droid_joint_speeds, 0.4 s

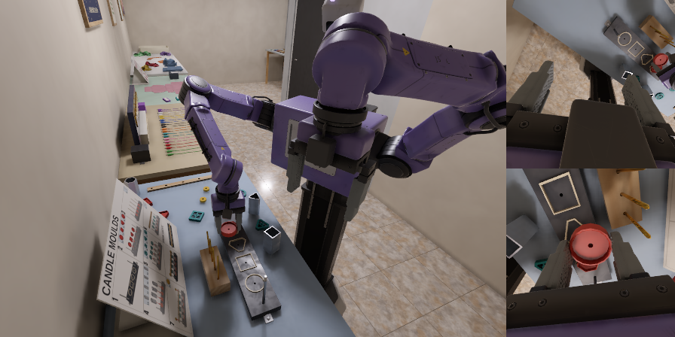R joints 117 29 56 112 85 77 -6, 433 -87 144, 0 -1 -100, 83 -56 0, 52. L joints 151 29 47 77 2 -123 74, 504 216 469, 0 0 -100, 0 -100 0, 94. Torso joints 767. Base. Camera 826 343 718, -65 -55 -52, -66 75 3

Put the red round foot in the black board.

[-0.40, -0.71, 0.10, -0.69, -0.02, -0.05, 0.50, 0.52, 0.00, 0.00, 0.00, 0.01, 0.00, 0.00, 0.00, 0.00, 0.000, 0.000, 0.000, 0.000]
